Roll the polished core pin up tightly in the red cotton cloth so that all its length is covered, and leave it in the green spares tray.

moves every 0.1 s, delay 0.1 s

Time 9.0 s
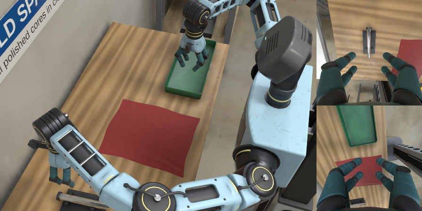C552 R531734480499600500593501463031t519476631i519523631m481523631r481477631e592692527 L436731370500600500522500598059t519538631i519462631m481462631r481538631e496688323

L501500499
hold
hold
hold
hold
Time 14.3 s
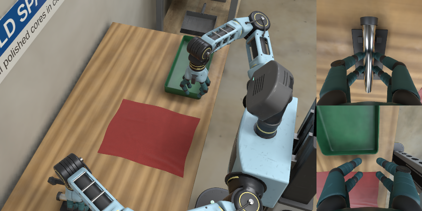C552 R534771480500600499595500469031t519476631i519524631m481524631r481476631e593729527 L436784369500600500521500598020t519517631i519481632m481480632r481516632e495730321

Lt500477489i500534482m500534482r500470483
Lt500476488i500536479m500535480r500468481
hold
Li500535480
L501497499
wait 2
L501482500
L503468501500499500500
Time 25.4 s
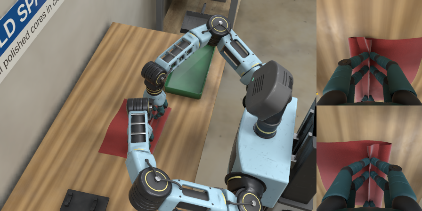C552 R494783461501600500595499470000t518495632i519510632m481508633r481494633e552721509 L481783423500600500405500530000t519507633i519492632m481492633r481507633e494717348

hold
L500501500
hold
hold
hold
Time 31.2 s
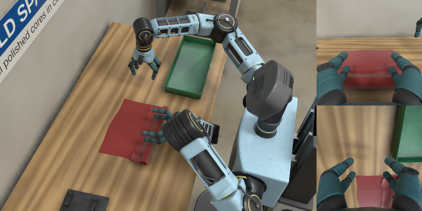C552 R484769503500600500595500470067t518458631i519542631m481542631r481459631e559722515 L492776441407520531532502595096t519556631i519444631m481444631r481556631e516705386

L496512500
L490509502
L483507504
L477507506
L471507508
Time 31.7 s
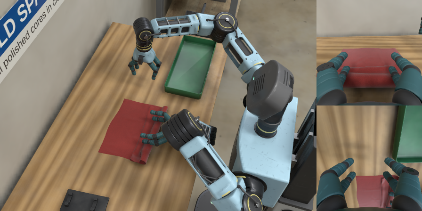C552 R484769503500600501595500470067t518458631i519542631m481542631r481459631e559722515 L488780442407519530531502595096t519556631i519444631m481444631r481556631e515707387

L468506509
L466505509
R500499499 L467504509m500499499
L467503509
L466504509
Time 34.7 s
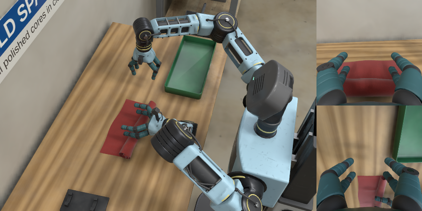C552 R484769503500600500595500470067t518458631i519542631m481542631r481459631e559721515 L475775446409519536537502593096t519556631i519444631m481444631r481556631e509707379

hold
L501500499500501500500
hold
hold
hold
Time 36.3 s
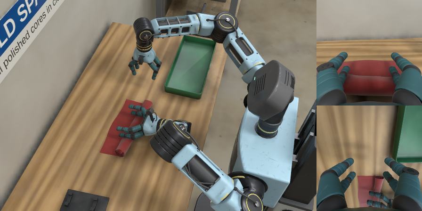C552 R484769503500600501595500470067t518458631i519542631m481542631r481459631e559722515 L466780450408520533534502594096t519556631i519444631m481444631r481557631e506713381

L467505510
L467505510
L467504509r500498500
L467504509
L467503510
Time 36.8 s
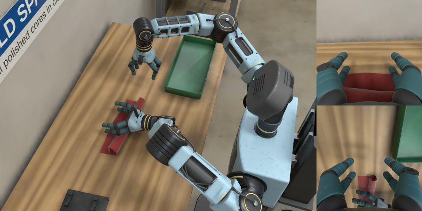C552 R484769503500600501595500470067t518458631i519542631m481542631r481459631e559722515 L451782455408521533534503594096t519556631i519444631m481444631r481556631e504717381

L470503509
L475503507
L483503505r500501500
hold
L496503500
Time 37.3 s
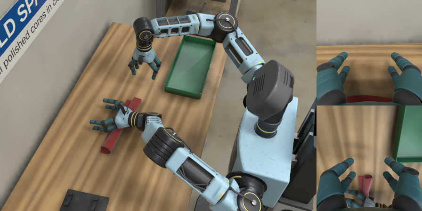C552 R484769503500600501595500470067t518458631i519542631m481542631r481459631e559721515 L441782458408521533534502594096t519556631i519444631m481444631r481555631e503722382

hold
hold
hold
hold
L499493499e497502496
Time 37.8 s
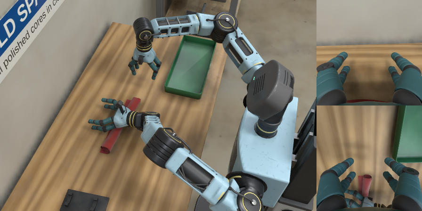C552 R484769503500600500595500470067t518458631i519542631m481542631r481459631e559721515 L441782459408522533534502594096t519556631i519444631m481444631r481556631e503722382

L499487499e495501492
L505481496501501503500e495495488
L515479493
L526483489501502502500
L533488488501503502500
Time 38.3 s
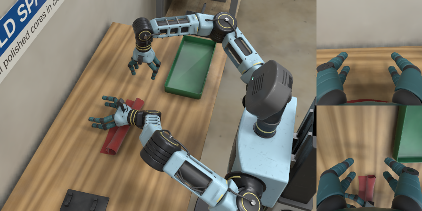C552 R484769503500600500595500470067t518458631i519542631m481542631r481459631e559721515 L444776457408520534535502594096t519556631i519444631m481444631r481556631e501718378

L536493486500503502500
L535496487500503501500
L529500488500502501500
L522504491
L513505494500501501500
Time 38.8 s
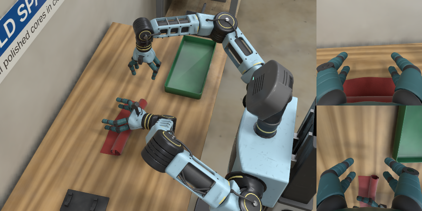C552 R484769503500600500595500470067t518458631i519542631m481542631r481459631e559721515 L457775452409518538539502592096t519556631i519444631m481444631r481556631e502713375

hold
hold
hold
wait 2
L509497496500498499500
L518495492500497498500
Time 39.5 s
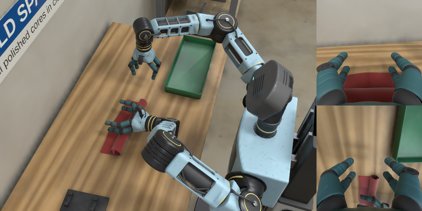C552 R484769503500600500595500470067t518458631i519542631m481542631r481459631e559721515 L459776452409518538539502592096t519556631i519444631m481444631r481556631e502714375

L525496490500496498500e506492503
L524498489500496498500
L517500492
hold
L503500498
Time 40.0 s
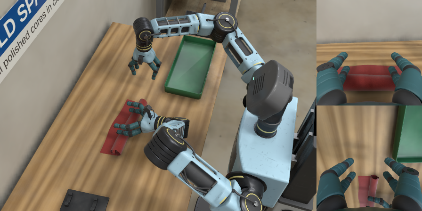C552 R484769503500600500595500470067t518458631i519542631m481542631r481459631e559721515 L467775448408520534535502594096t519556631i519444631m481444631r481556631e504711376

hold
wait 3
L501504499
L501512499500500501500
L499517500
L496515501
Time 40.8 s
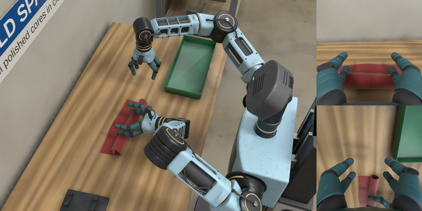C552 R484769503500600501595500470067t518458631i519542631m481542631r481459631e559721515 L467777448408520534535502594096t519556631i519444631m481444631r481556631e504713377

L490511502
L484510505
L476509507
L471508509
L468507510
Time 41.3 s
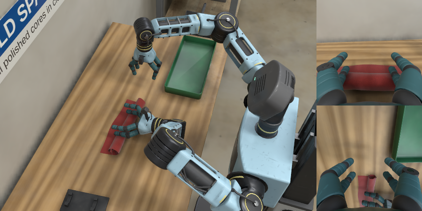C552 R485769503500600501595500470067t518458631i519542631m481542631r481459631e559722515 L461780451408519534535502594096t519556631i519444631m481443631r481556631e503716378

L467506511
L467505510
L467505510
L467505510m500501500r500499500
L466505511
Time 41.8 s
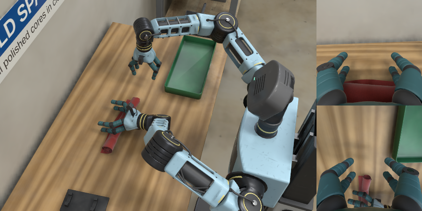C552 R484769503500600501595500470067t518458631i519542631m481542631r481459631e559722515 L448781456408521533534502594096t519556631i519444631m481443631r481557631e501721379

L470505510m500501500
L476503508
L484502504
hold
L497501499
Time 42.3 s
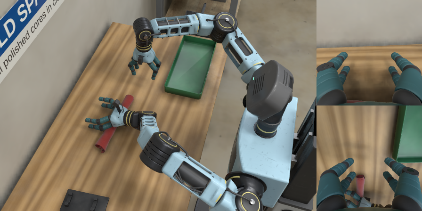C552 R484769503500600501595500470067t518458631i519542631m481542631r481459631e559722515 L437782460408521534535502594096t519556631i519444631m481444631r481556631e500726380

L500501499
hold
hold
L500493499
L499483498500500501500
L498472493500500500500
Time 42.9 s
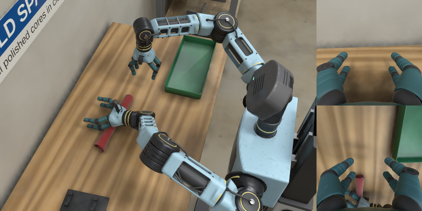C552 R484769503500600500595500470067t518458631i519542631m481542631r481459631e559722515 L436781460408520534535502594096t519556631i519444631m481444631r481556631e500725380

R499499496 L497466485499500498500
R491500480500501501500 L496471472498499494500
R480501462500502502500 L495480460497499490500e498470464
R472503448501502503500 L495489451497498488500e496475457
R469503443501502504500 L495493448497498487500e493483450
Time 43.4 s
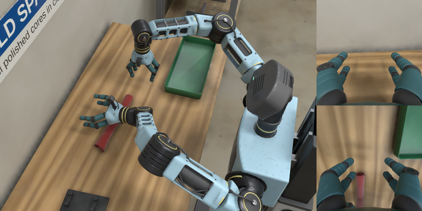C552 R480769496499600500595501469067t518458631i519542631m481542631r481459631e554721511 L434770451410528532534502594096t519556631i519444631m481444631r481556631e499713368

R469503443501502504500 L495494447496498487500e492491446
R469503444501503504500 L495494448496499487500e493497444
R468503444501503504500 L495495448496499487500e496500444
R468504443501502504500 L495495448496499487500e498505444
R470503445501502504500 L494495447496498487500e499511446
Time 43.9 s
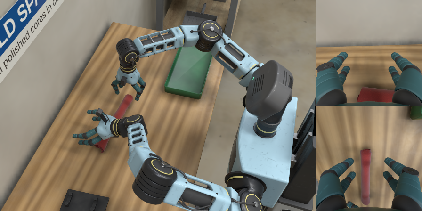C552 R466771473495600502594506465067t518458631i519542631m481542631r481459631e540720496 L432769429416545529533501594096t519556631i519444631m481444631r481556631e497711344

R472503449501502504500 L494495447496498487500e503510449
R477502457500502504500 L494495447496498487500
R482502466 L496495451496499487500e509506460
R490501479 L498496466e506506473
L499498482
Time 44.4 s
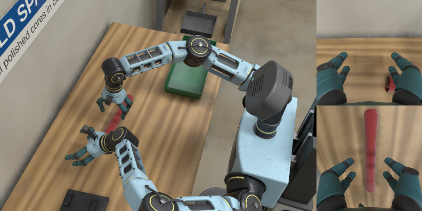C552 R455772454491600503593509463067t518458631i519542631m481542631r481459631e531722480 L430767407425562524531500595096t519556631i519444631m481444631r481556631e500714324

hold
R501500501500500501500 L501500500
hold
hold
hold
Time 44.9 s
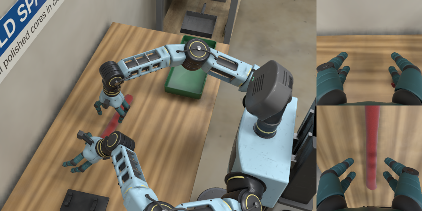C552 R454772452490599503592510463067t518458631i519542631m481542631r481459631e531722479 L430767405426563524531500595096t519556631i519444631m481444631r481556631e500714323

R501499501
R502499502
hold
hold
hold
R502511502t500505500i500495500m500495500r500505500
